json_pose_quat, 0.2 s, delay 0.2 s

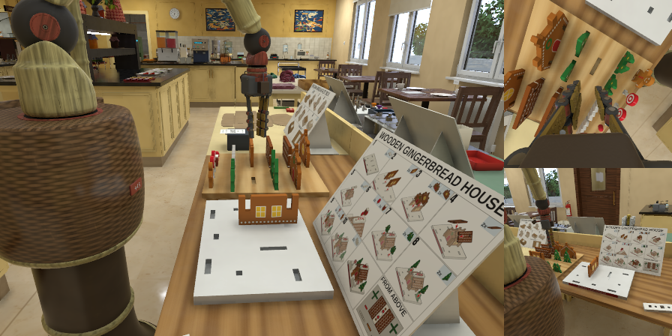R 476 326 181, 1 -1 -100, -76 -65 0, 27. Base. Camera 594 -718 445, -12 93 -35, 99 13 1
{"arm": {"position": [0.476, 0.326, 0.181], "rotation": [0.003, 0.907, -0.420, 0.005], "gripper": 0.027}, "base": [0.000, 0.000, 0.000]}

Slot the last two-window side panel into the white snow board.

{"arm": {"position": [0.457, 0.413, 0.187], "rotation": [0.003, 0.838, -0.546, 0.000]}}
